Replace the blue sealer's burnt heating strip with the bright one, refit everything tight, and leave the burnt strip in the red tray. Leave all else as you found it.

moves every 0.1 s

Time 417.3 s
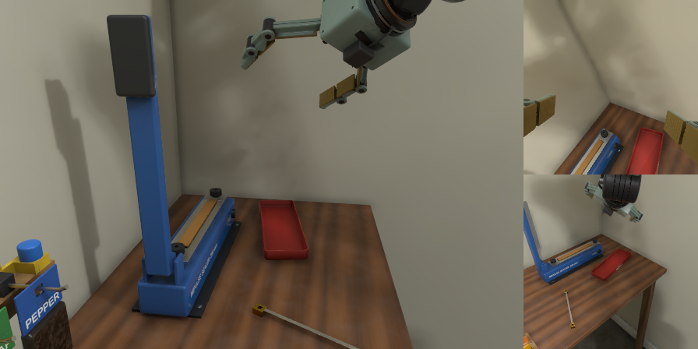C519 R515520448443552564582543538176e603366377

R500500500500500500460
R500500500498503501460
R500501499496507504460
R499502497493513507500
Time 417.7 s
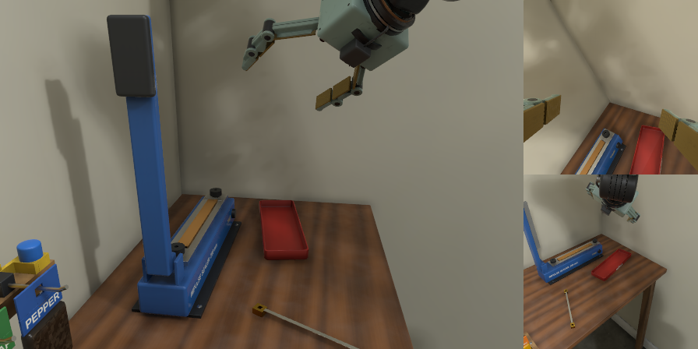C519 R515521448446553565582549529156e602366376

R499504497489520511460
R498505496486525514460
R498506495485529517460
R498506494485531518460
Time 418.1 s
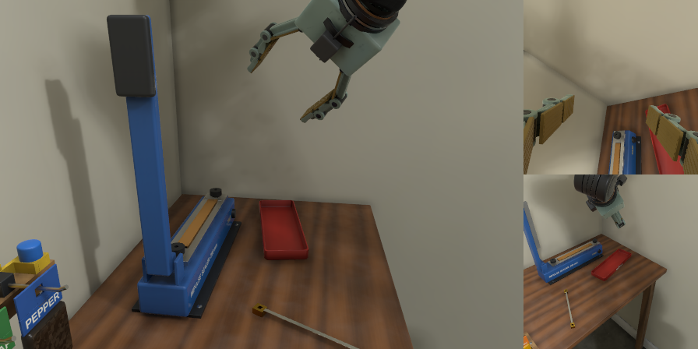C519 R514522447458556571574567491127e597368370

R498506494485532519460
R499506495485532520460
R498506495486531520460
R498506495487531520460
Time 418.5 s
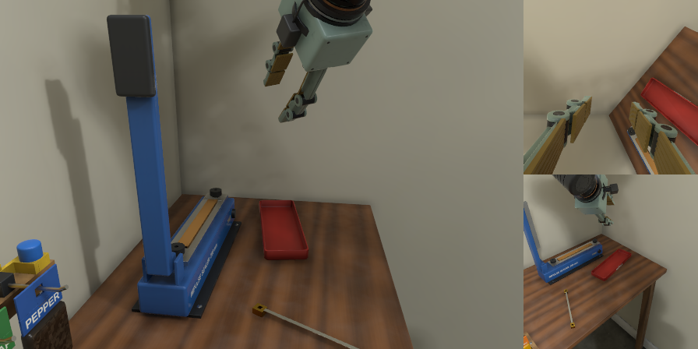C519 R514525444476563574535577446070e593370366

R498506495487532520470
R498506495488532520500
R499505495488531520500
R499506495489532521500
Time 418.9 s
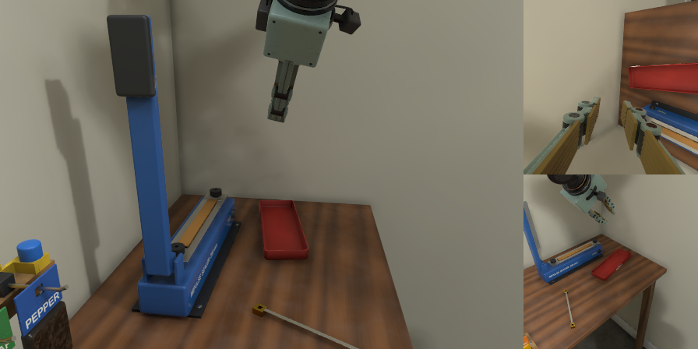C519 R513528441491572569473564429040e589373365

R499506495489532521500
R497507495490532520500
R498506495490532520500
R498506495490532520500
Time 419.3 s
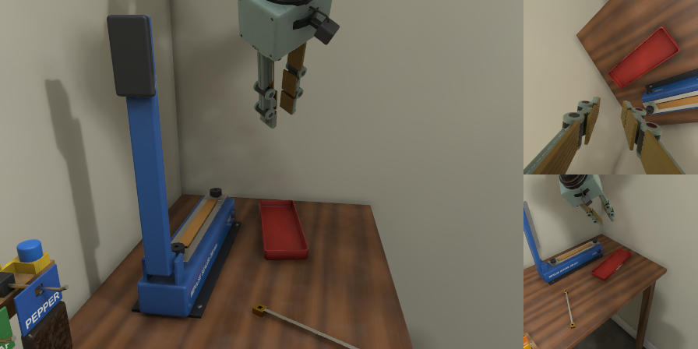C519 R512531439500581559423538448040e588374368

R499505495490533520500
R498505495491533519500
R498506495491534519500
R498506495491534519500
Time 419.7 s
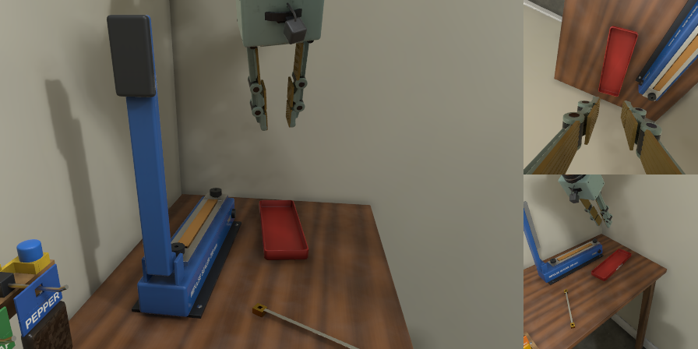C519 R511533437502588547400506493040e588375371

R498506495490533518500
R498506495490534518500
R498505495491534518500
R498505494491534517500
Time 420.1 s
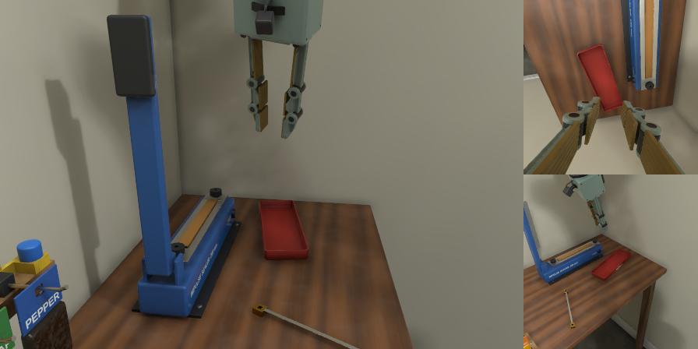C519 R510536434499594534413482545040e590374375

R498506494490535517500
R497506495489535517500
R498506495489534516500
R499506495489535515500
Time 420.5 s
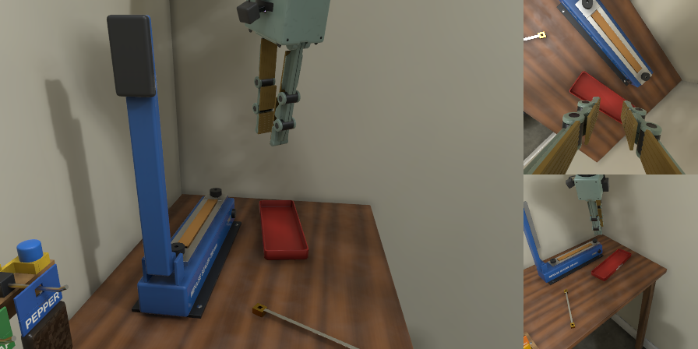C519 R509538432492597524449475582040e593373379

R498506494489535515500
R498505495489533514500
R499505496489529512500
R499504497491523510500
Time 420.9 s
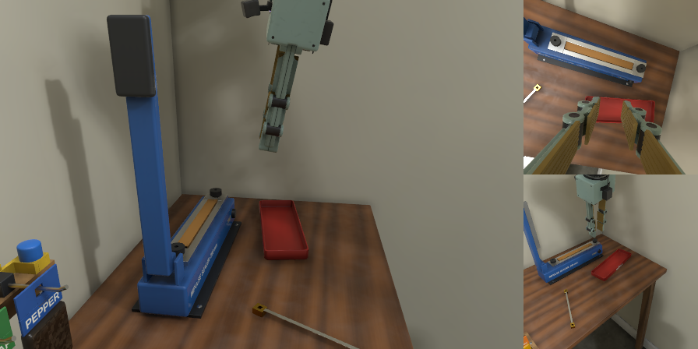C519 R508541430481597515505486599040e596372383

R499502498494516507500
R500501498497508504500
R500500499498503501500
R500500499499500500500
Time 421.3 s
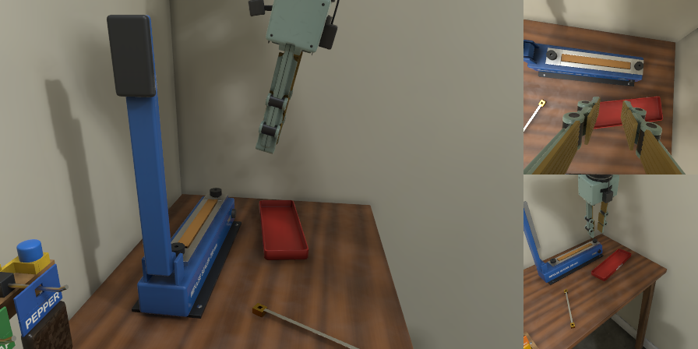C519 R508541429478597513518491598040e598371384

hold
hold
R498502502
R495505505500498499496
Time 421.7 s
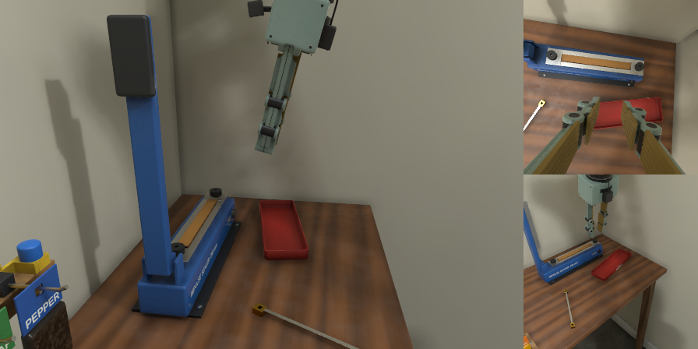C519 R507541429477597513517491598040e597372384

R490510510500496497500
R485515515499493495500
R479521521499491494500
R474525526499490494500
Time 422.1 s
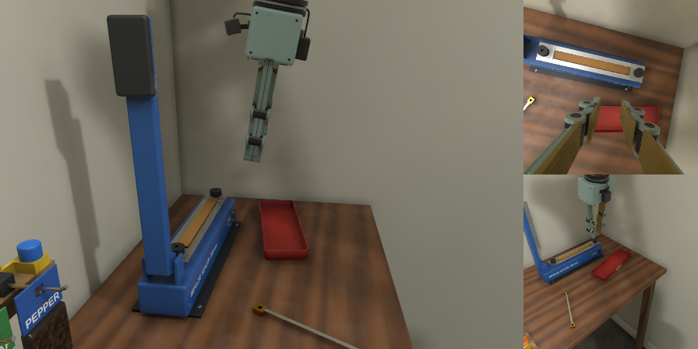C519 R500549437485598509505492600036e589380390

R471527527499489494500
R471529528498488494500
R471528528498488494500
R471528528498488495500
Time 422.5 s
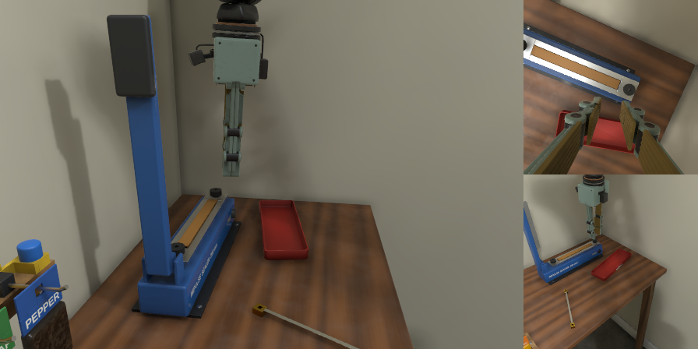C519 R487561449495600502486497599036e573400402

R475527524499489496500
R481524519500492497500
R487519512500495499500
R492516507501497501500
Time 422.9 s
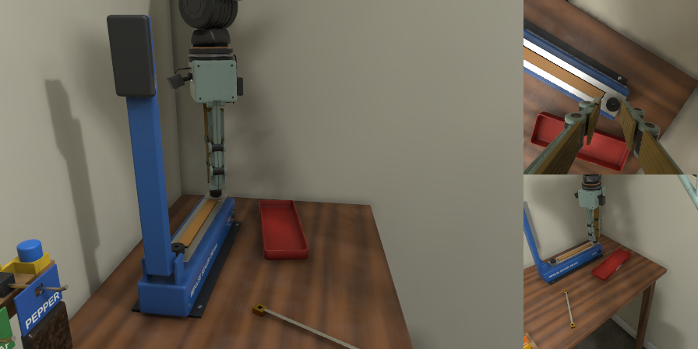C519 R479571457501600499475501597036e563418409

R497512503501499501500
R499509500
R500506500
R500503500
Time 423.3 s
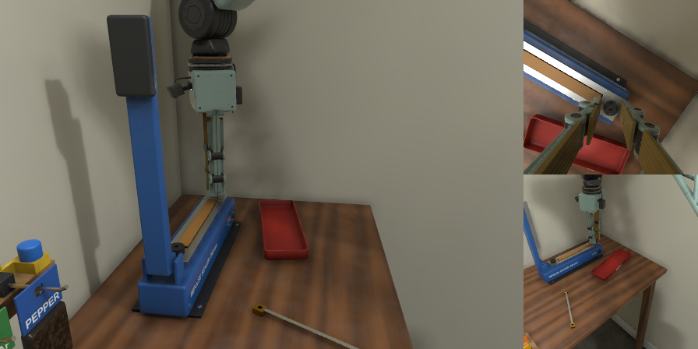C519 R479575457501600500474501597036e561421410

hold
R500501500
R500500499500500501474
hold
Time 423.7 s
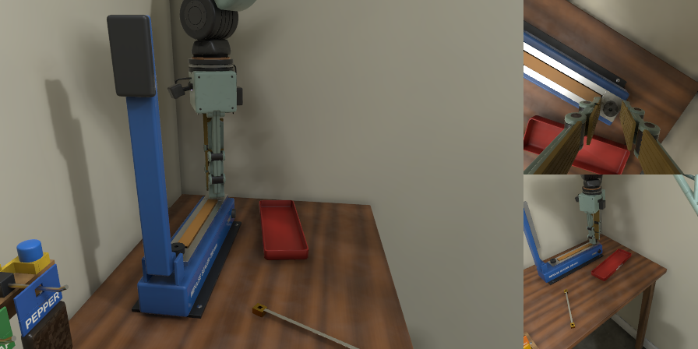C519 R479575457500600500474500597036e562421410

R501500500
hold
hold
hold
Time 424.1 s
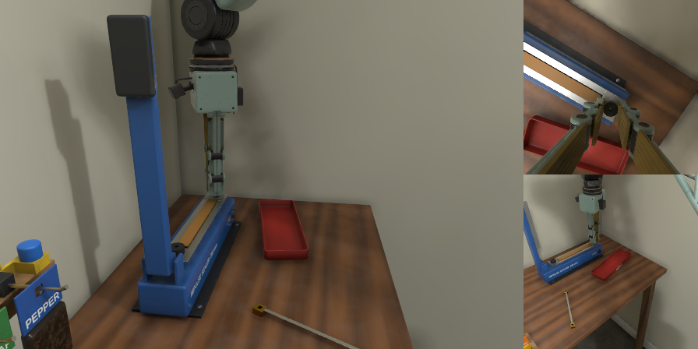C519 R479575457500600500474500597024e562420410

hold
hold
R500500500500496499500
R500500500500492499500
R500500500500487500500
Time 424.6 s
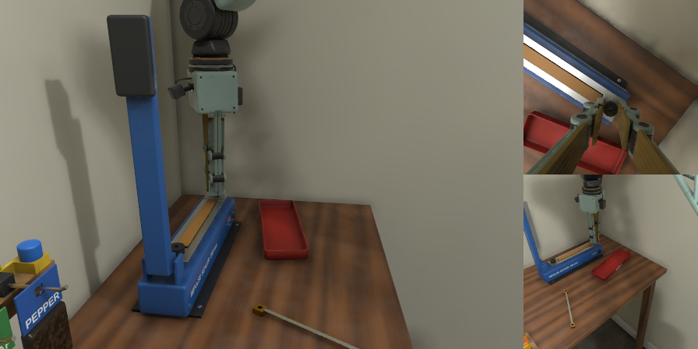C519 R479575457500600500466500594024e562421410

R500500500500482500500
R500500500500478500500
R500500500500474500500
R500500500500470500500
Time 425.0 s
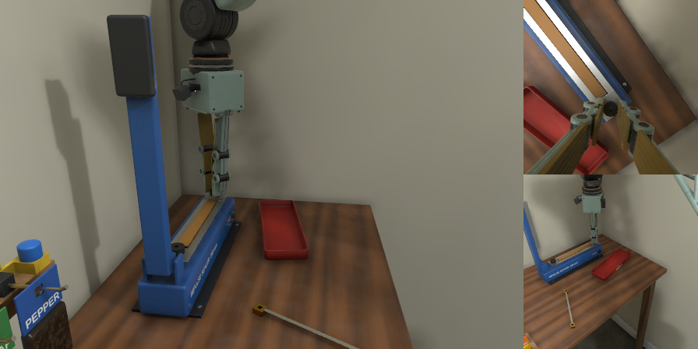C519 R479575457500600500435500576024e562421410

R500500500500467500500
R500500500500464500500
R500500500500462500500
R500500501500460500500
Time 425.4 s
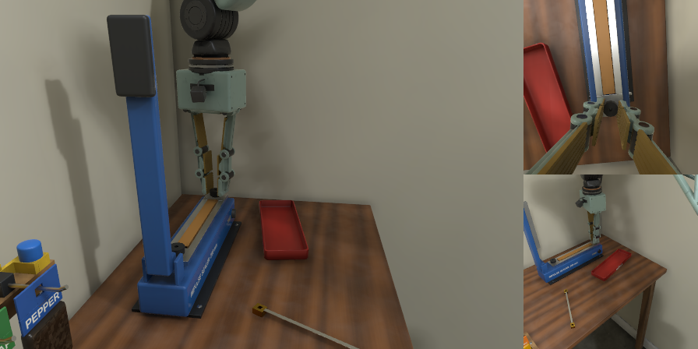C519 R479575457500600500404500529024e562420410

R500500501500460500500
R499500501500460500500
R499500501500460500500
R499500501500460500500
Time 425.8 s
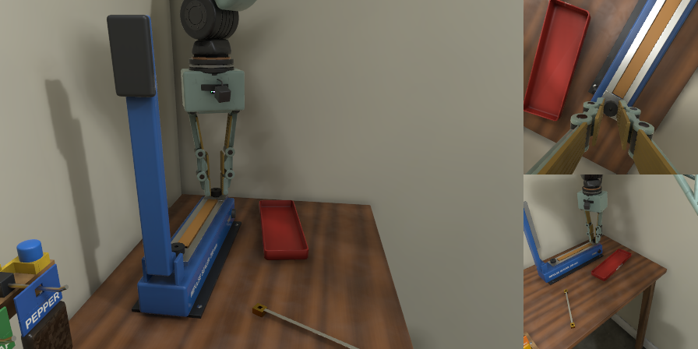C519 R479575457500600500403500475024e562420410

R499500501500460500500
R499500501500460500500
R499500501500460500500
R499500500500461500500
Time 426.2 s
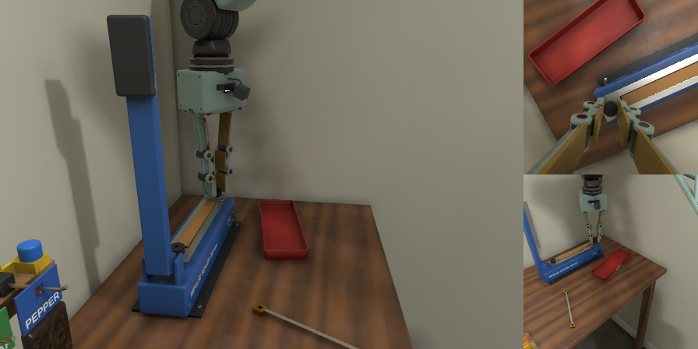C519 R479575457500600500441500419024e562420410

R499500500500460500500
R499500500500460500500
R499500500500460500500
R498500500500460500500
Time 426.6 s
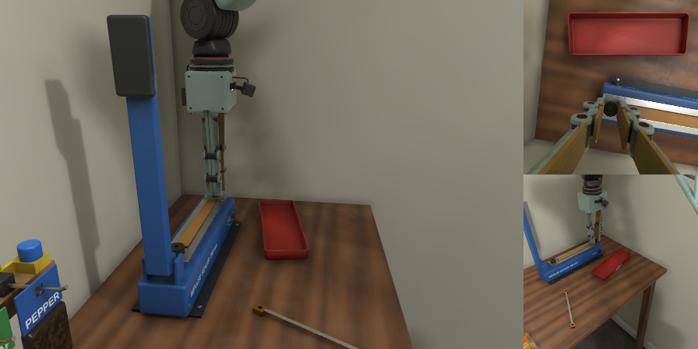C519 R479575457500600500499500400024e562420410

R498500500500460500500
R498500500500460500500
R499500500500460500500
R499500500500460500500
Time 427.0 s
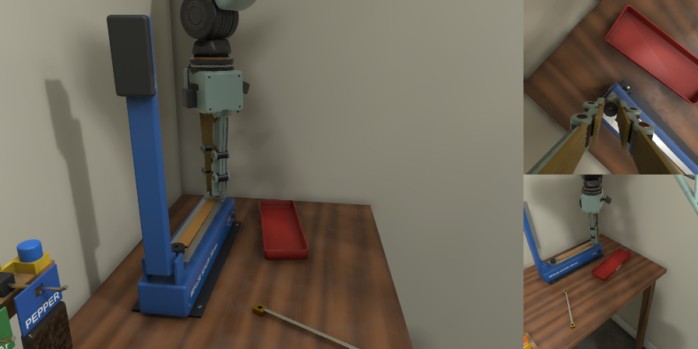C519 R479575457500600500551500414024e562420410

R499500499500460500500
R499500499500460500500
R499500499500461500500
R499500499500461500500
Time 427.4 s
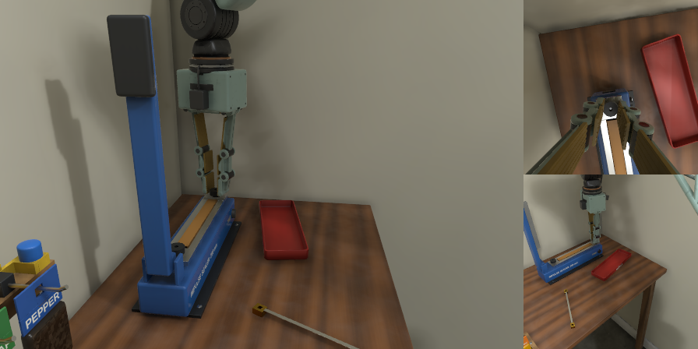C519 R479575457500600500594500466024e562420410

R499500499500460500500
R499500499500460500500
R499500499500460500500
R499500499500460500500
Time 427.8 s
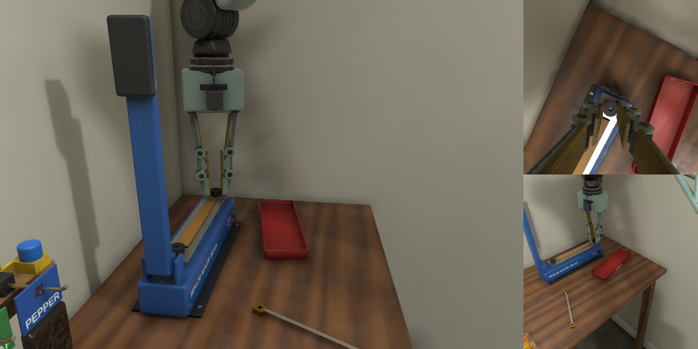C519 R479575457500600500596500527024e562420410

R499500499500460500500
R500500499500463500500
R500500499500468500500
R500500499500481500500
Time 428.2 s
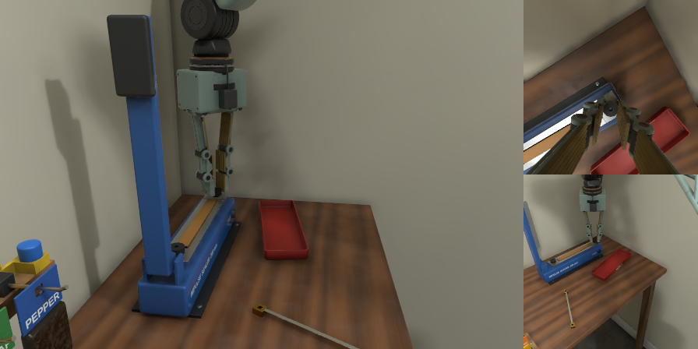C519 R479575457500600500570500571024e562420410

R500500499500494500500
hold
hold
R500500499500500500512
hold
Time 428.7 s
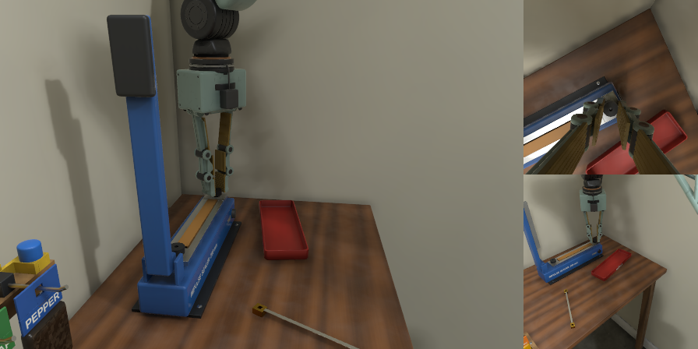C519 R479575457500600500568500573025e562420410

hold
hold
R500500500500508500500
R500500500500521500500
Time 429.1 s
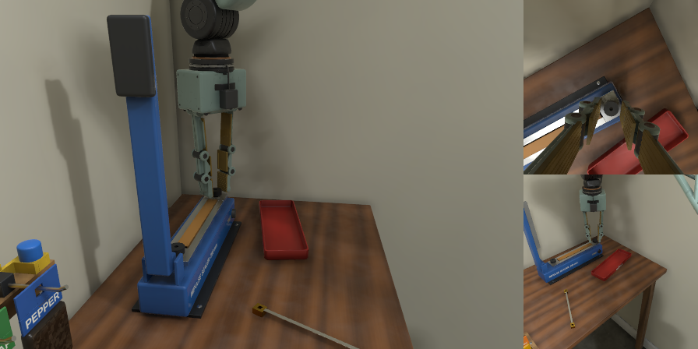C519 R479575457500600500572500569036e562420410

R500500500500531500500
R500500500500537500500
R500500500500540500500
R500500500500540500500
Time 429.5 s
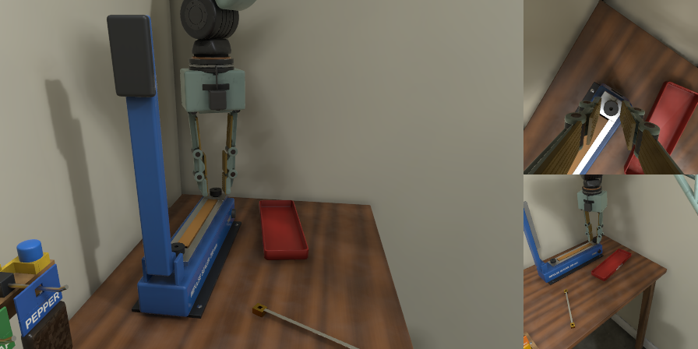C519 R479575457500600500598500522036e562420410

R500500500500540500500
R500500500500540500500
R500500500499539500500
R500500500499539500500
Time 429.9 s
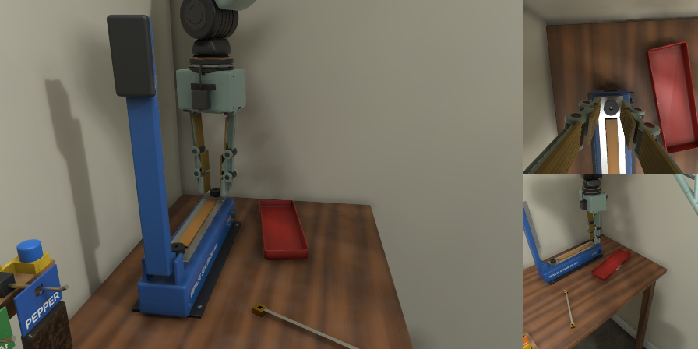C519 R479575457500600500593500462036e562420410

R501500500500540500500
R500500500500540500500
R500500500500540500500
R500500500500540500500
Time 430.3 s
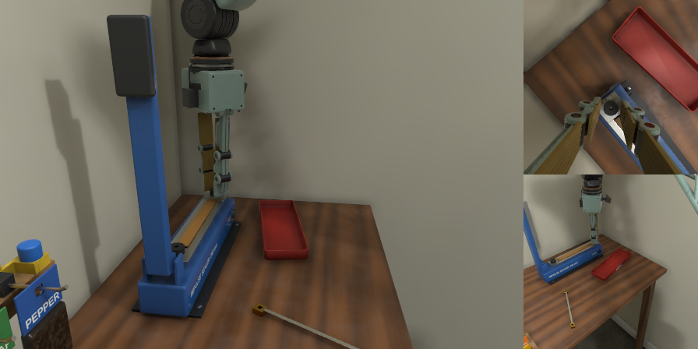C519 R479575457500600500553500415036e562420410

R500500500500539500500
R500500500500540500500
R500500500500540500500
R500500500500540500500
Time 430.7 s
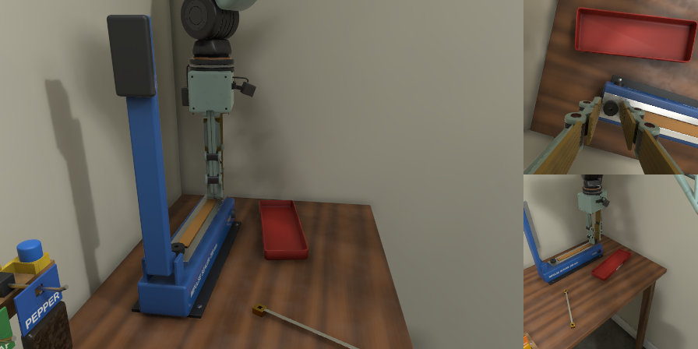C519 R479575457500600500494500400036e562420410

R500500500500540500500
R500500500500539500500
R500499500500539500500
R500500500500540500500
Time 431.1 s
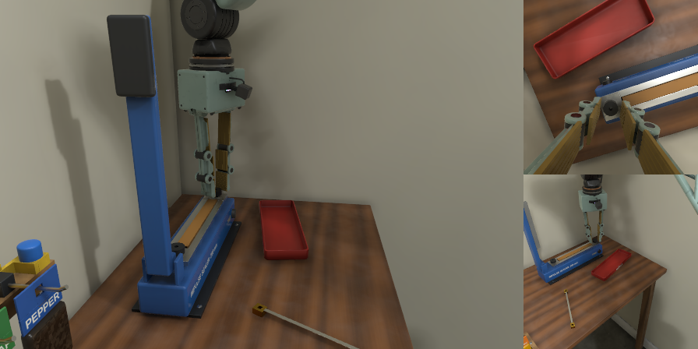C519 R479575457500600500438500422036e562420410

R500501500500540500500
R500500500500540500500
R500500500500540500500
R500500500500539500500
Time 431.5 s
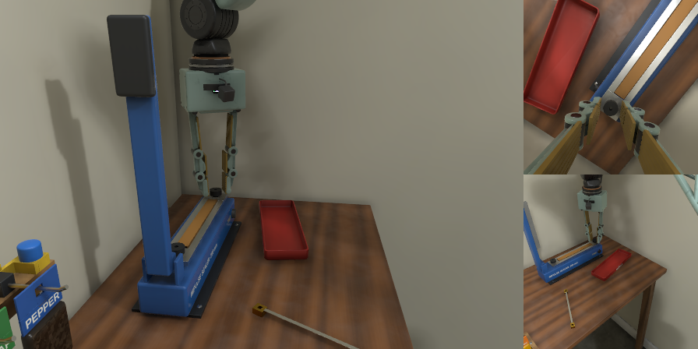C519 R479575457500600500404500473036e562420410

R500500500500539500500
R500500500500540500500
R500500500500540500500
R500500500500540500500
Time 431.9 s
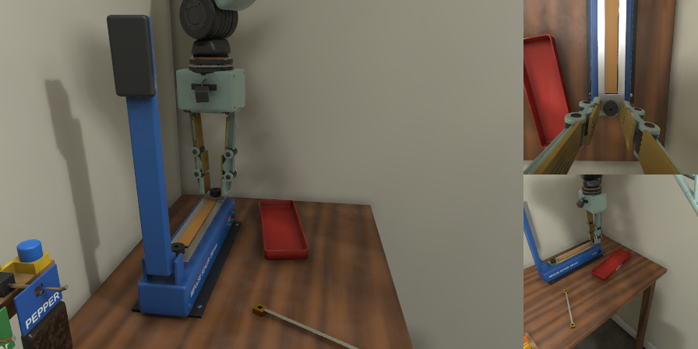C519 R479575457500600500406500533036e562420410

R500500500500540501500
R500500500500539501500
R500500500500539500500
R500500500500540500500
